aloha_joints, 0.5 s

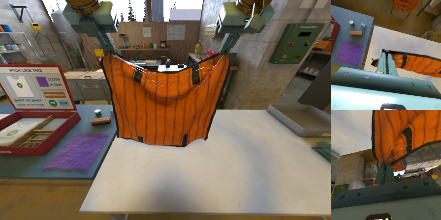R joints 144 32 -106 81 -110 100 -164, 579 -200 533, 57 -1 -82, 1 100 -1, 4. L joints 134 31 -89 79 -125 112 11, 582 184 534, 57 -1 -82, 0 -100 1, 4. Torso joints 328. Base. Head 0 35. Camera 158 0 581, 82 0 -57, 0 -100 0
[2.331, 0.548, -1.550, 1.381, -2.186, 1.953, 0.199, 0.04, 2.519, 0.562, -1.850, 1.410, -1.915, 1.742, -2.863, 0.04, 0.328, 0.000, 0.000, 0.000, -0.002, 0.609]

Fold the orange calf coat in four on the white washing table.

[2.332, 0.564, -1.553, 1.386, -2.186, 1.952, 0.191, 0.00, 2.525, 0.571, -1.860, 1.419, -1.930, 1.745, -2.837, 0.00, 0.328, 0.000, 0.000, 0.000, 0.000, 0.612]
